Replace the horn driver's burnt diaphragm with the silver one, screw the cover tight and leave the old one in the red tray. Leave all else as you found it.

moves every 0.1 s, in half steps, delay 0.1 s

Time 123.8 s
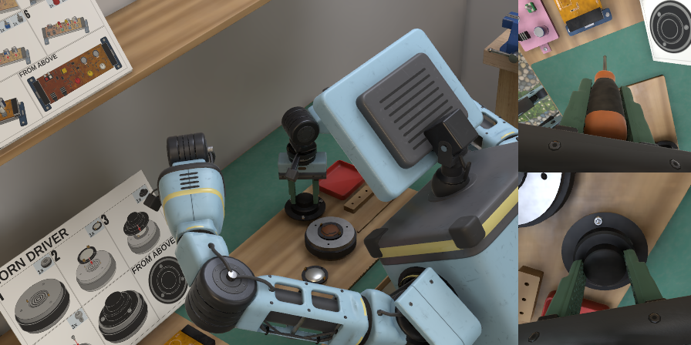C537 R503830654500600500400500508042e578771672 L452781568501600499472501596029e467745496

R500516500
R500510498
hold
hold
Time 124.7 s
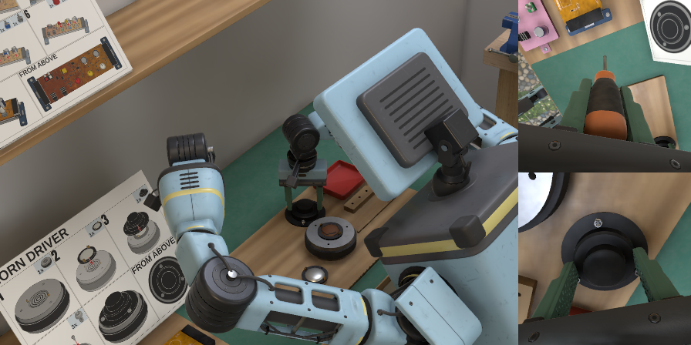C537 R503833654500600500400500508066e578771672 L452781568501600499472501596029e467745496

R502496500
R502476500
R500450500
R500428500
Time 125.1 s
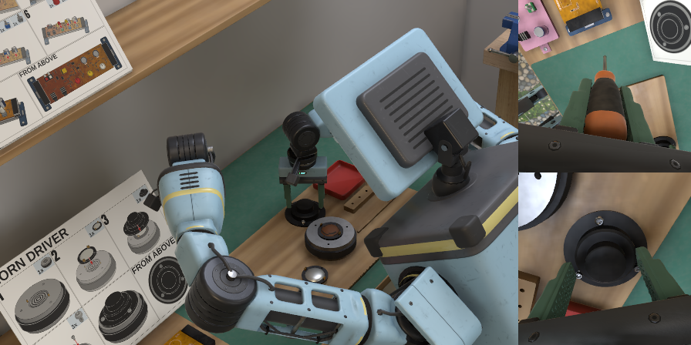C537 R503828654500600500400500508066e578769672 L452781568501600499472501596029e467745496

R500422498
R507438486e502462494
R514458471500500500504
R528478452
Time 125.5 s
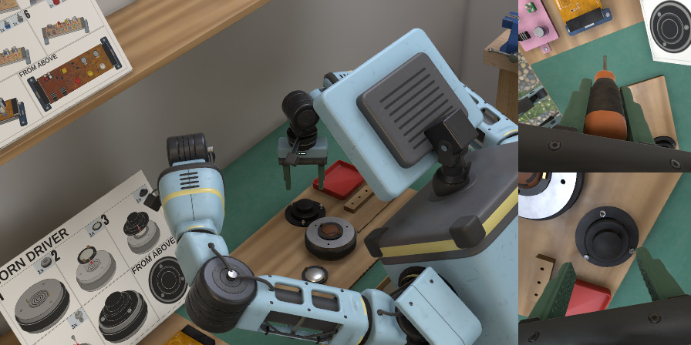C537 R505815651500600500400500508069e580762672 L452781568501600499472501596029e467745496

R537492435500500500506
R544500421
R546500417e506488500
R537500433e502488498 L500500500
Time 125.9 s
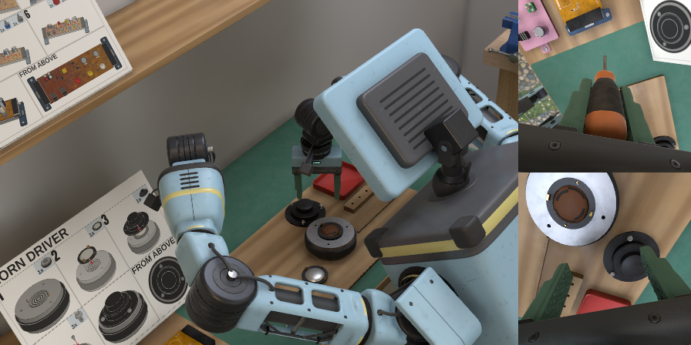C537 R514814636499600501400499508075e582760673 L452781568501600499472501596029e467745496

R526500454e500492498
R512500477
hold
hold
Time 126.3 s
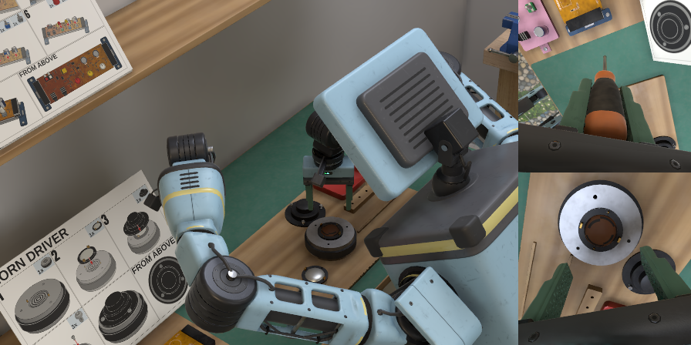C537 R517814630500600500400500508075e582759672 L452781568501600499472501596029e467745496

hold
R499522486
R500542472
R500552474
R499550486498500500500
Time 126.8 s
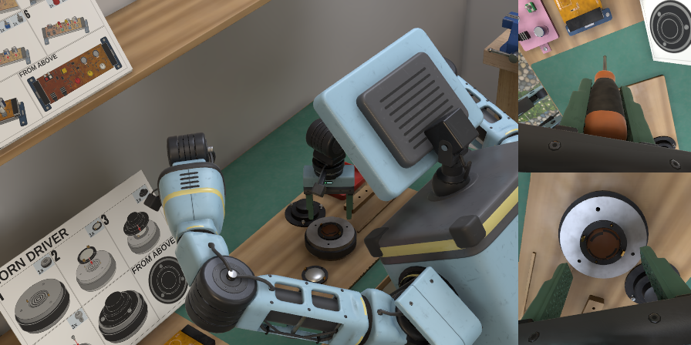C537 R517821626500600500400500508075e579762671 L452781568501600499472501596029e467745496

R500542494e494516500
R500532498
hold
R500504500
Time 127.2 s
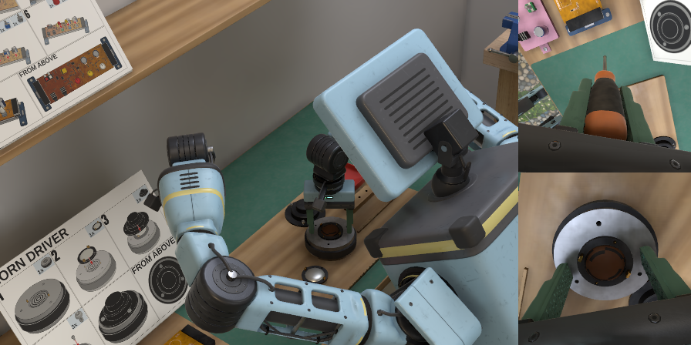C537 R517828625500600499400500508075e578765672 L452781568501600499472501596029e467745496

R500500500
R500500500500498500497
hold
R500500500500500500497
hold
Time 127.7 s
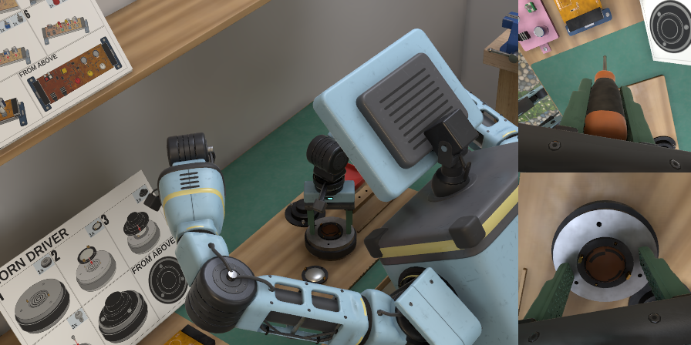C537 R517828625500600499400500507069e578765672 L452781568501600499472501596029e467745496

R500500500500500500497
hold
R500500500500500500497
hold
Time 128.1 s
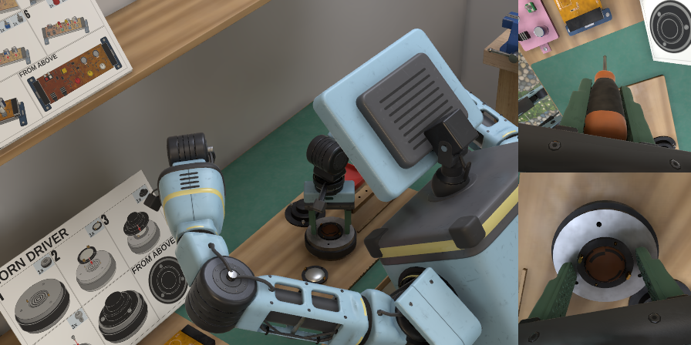C537 R517828625500600499400500507063e578765672 L452781568501600499472501596029e467745496

R500500500500500500497
hold
R500500500500500500497
hold
R500500500500500500497
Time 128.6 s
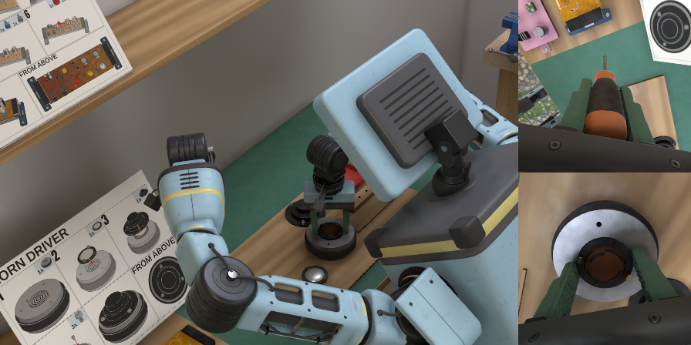C537 R517828625500600499400500507058e578765672 L452781568501600499472501596029e467745496

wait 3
R500486500
R500474500
R502466506
R503466516
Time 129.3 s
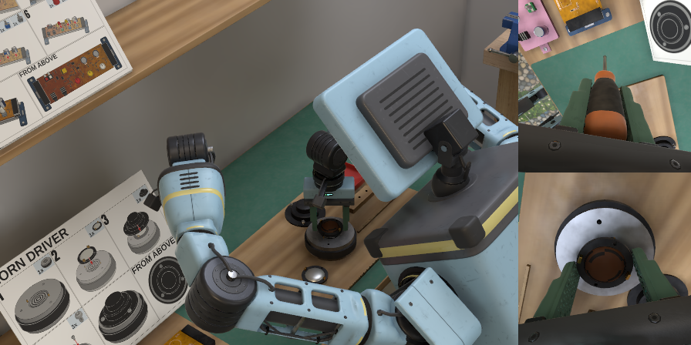C537 R517823625500600500400500507058e579763672 L452781568501600499472501596029e467745496

R505476538
R511488563
R516496587e550504528
R517498602e552500526
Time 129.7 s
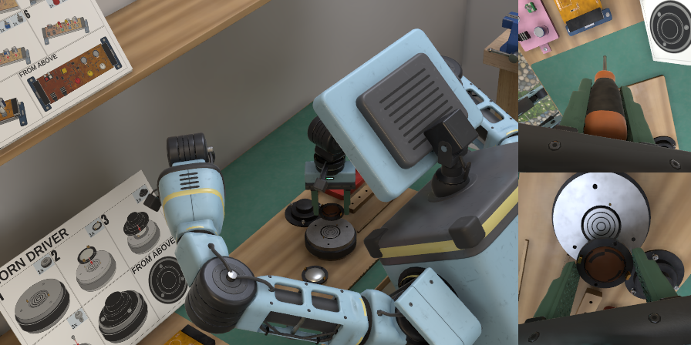C537 R519820638500600499400500507058e587763676 L452781568501600499472501596029e467745496

R518498606
R518498606
R520498606
R518496606
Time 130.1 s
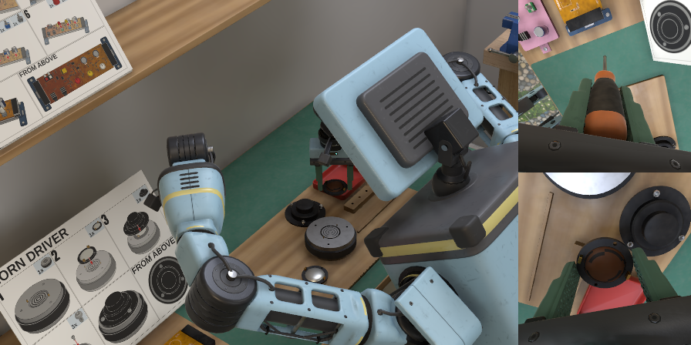C537 R523819661500600499400500507058e598765681 L452781568501600499472501596029e467745496

R516496604e533504511
R517498600e525502508
R514498579e514502505
R510500555e508502503
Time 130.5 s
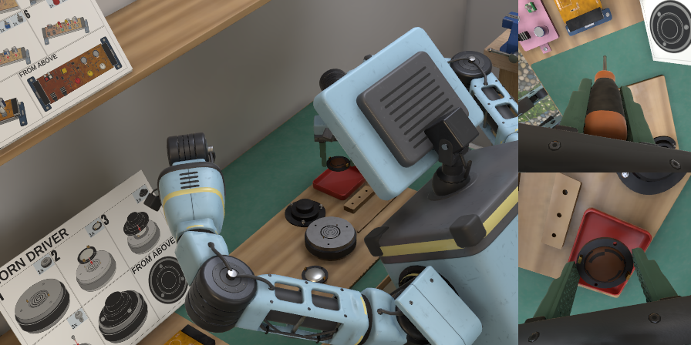C537 R526819681500600499400500507058e603766683 L452781568501600499472501596029e467744495

R504500526
R501498508
hold
hold
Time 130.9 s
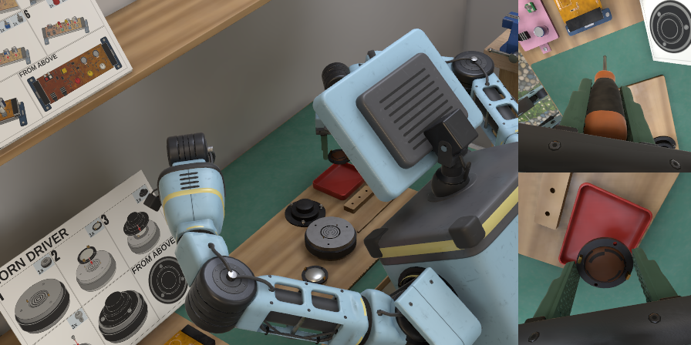C537 R527819684500600499400500507058e604766683 L452781568501600499472501596029e467745496

hold
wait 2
R498500498
hold
hold
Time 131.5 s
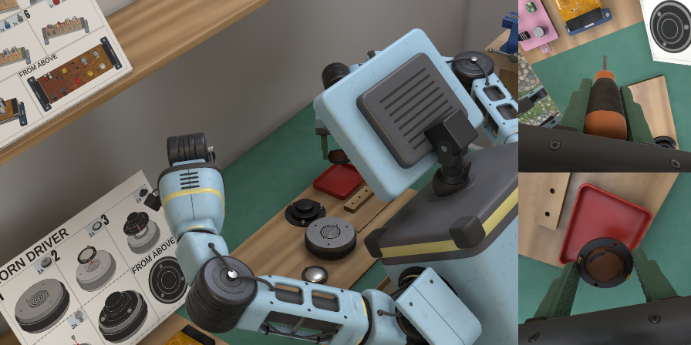C537 R527819684500600500400500507058e604766683 L452781568501600499472501596029e467745496

hold
R500520496
R500540494
R501554492500500498500
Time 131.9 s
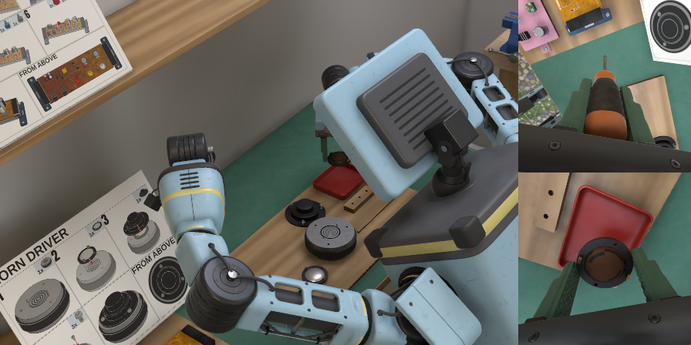C537 R527823683500600499400500507058e604768683 L452781568501600499472501596029e467745496

R501556492
R500554494
R500546498e498514500
R500534500
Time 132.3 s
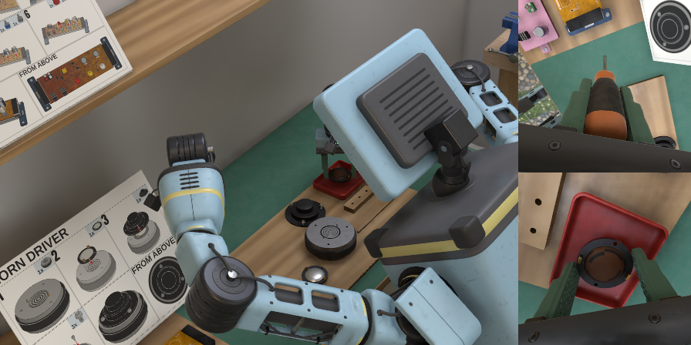C537 R527834682501600500400501507058e603773683 L452781568501600499472501596029e467744495

R500522500
R502514500
R500504500
hold
hold
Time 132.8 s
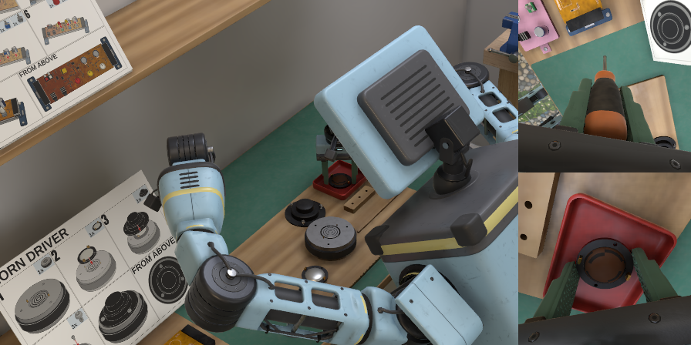C537 R526837682500600500400500507058e603773683 L452781568501600499472501596029e467744495

R500500500
hold
hold
hold
R500500500500500500510
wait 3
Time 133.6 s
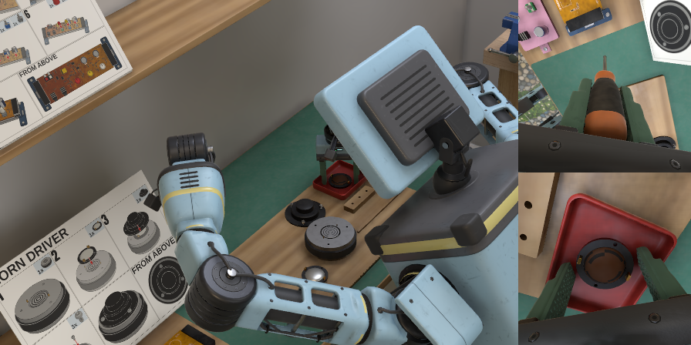C537 R526837682500600500400500507068e603773683 L452781568501600499472501596029e467744495

R500498500
R500480500
R500458500
R500434500
R500422498
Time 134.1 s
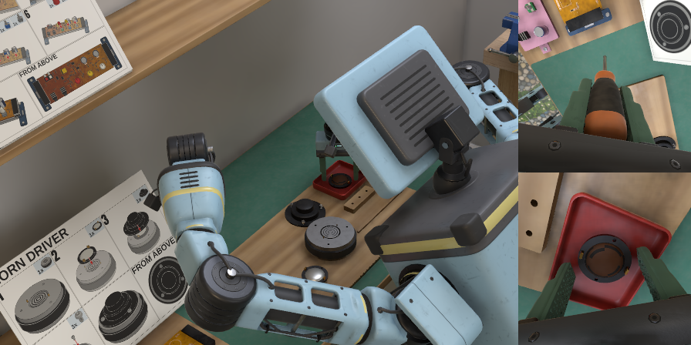C537 R527831682500600500400500507068e603770683 L452781568501600499472501596029e467744495

R497430488
R494452473e492470493
R488476451
R483490429500500500503
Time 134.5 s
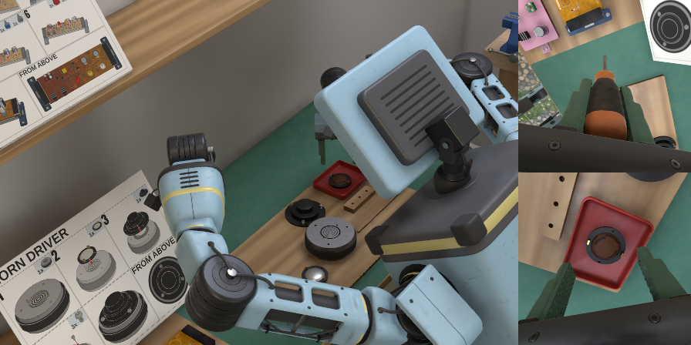C537 R526818678500600500400500508068e602765682 L452781568501600499472501596029e467744495

R479498410
R477500402
R478500398e457488483
R478500398e451484478
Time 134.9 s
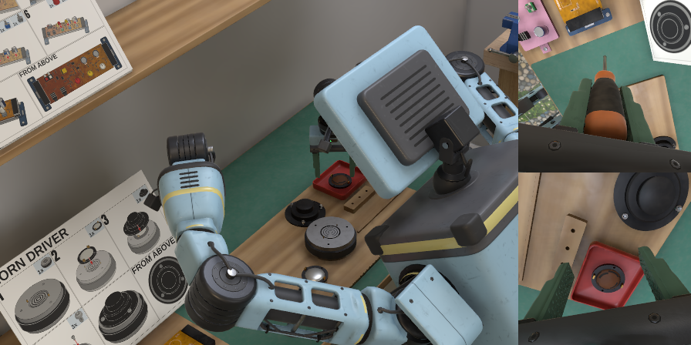C537 R521817659500600500400500507071e594763679 L452781568501600499472501596029e467744495

R476500398
R478502398500500500503
R478502396
R476498396e443490464
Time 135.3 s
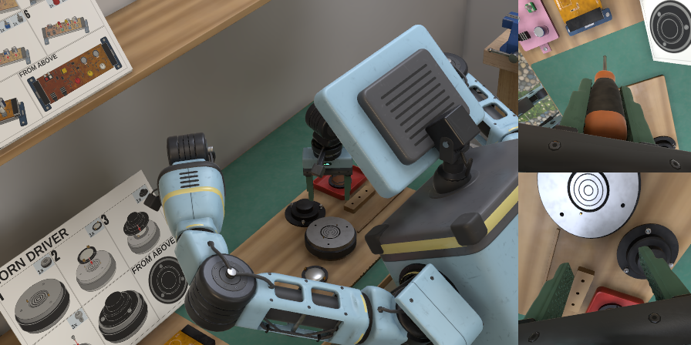C537 R517817637501600500400501508074e582762673 L452781568501600499472501596029e467744495

R476500398e441486457
R475502400
R471508404
R469516407
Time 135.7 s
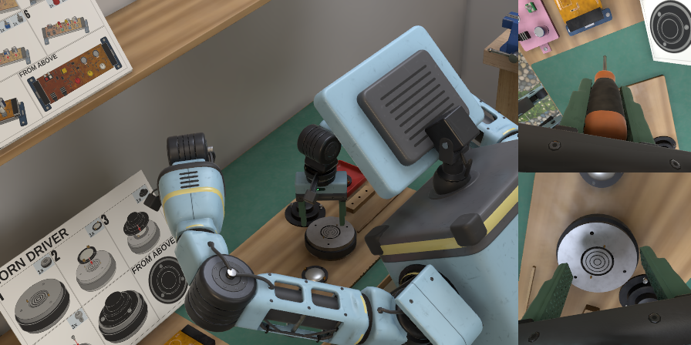C537 R512818615501600500400501507074e569760663 L452781568501600499472501596029e467744495

R471518426
R478514448e467500463
R488508475e485500483
Re494500494
